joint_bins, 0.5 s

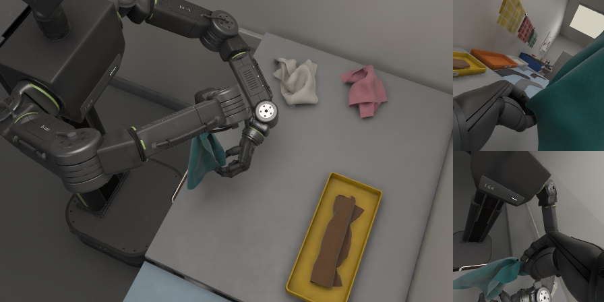R joints 122 19 -114 83 159 -81 -89, 438 -7 1207, 0 0 -100, -75 66 0, 0, tips 14 34 104, 19 46 105, 5 45 104, -9 36 47, -18 35 43. L joints 54 30 -72 74 139 -57 -13, 470 -18 987, -71 -63 -31, -66 75 1, 6, tips 13 -29 104, 20 -47 106, 5 -47 105, -8 -34 56, -18 -33 50. Torso joints 794. Base. Camera 737 -531 2172, -20 42 -88, 91 42 -1

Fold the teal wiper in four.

128 128 128 128 128 128 128 0 128 128 128 128 128 128 128 128 128 128 128 128 128 128 128 128 128 128 128 128 128 128 1 128 123 128 128 133 127 128 134 128 128 128 128 128 128 128 128 128 128 128
